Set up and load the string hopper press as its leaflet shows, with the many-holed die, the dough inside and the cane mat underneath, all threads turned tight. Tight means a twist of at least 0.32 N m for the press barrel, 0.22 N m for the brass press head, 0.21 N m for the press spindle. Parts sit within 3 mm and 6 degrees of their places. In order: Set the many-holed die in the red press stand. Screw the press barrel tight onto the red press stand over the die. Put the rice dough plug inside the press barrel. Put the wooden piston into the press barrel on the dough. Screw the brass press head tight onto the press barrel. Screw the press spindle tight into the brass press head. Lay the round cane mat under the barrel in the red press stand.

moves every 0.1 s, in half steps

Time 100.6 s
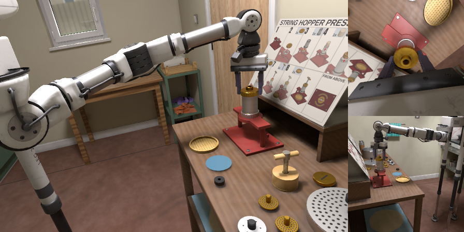C523 R556571439500600500415500553059e467526431

R500500500500544500500
R500500500500536500500
R500500500500528500500
R500500500500516500500
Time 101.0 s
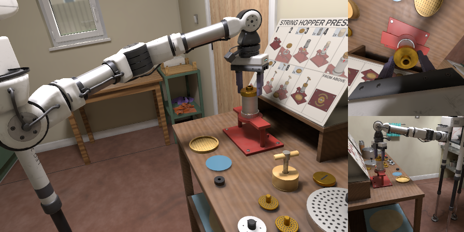C523 R556571439500600500431500572060e467526431

hold
hold
R500500500500504500514
hold
hold
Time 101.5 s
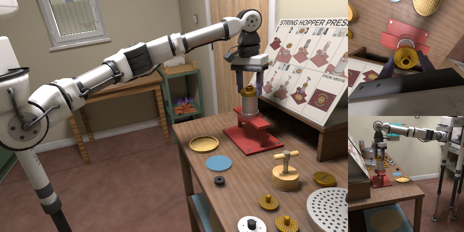C523 R556571439500600500433500574062e467526431

hold
hold
hold
R500474500
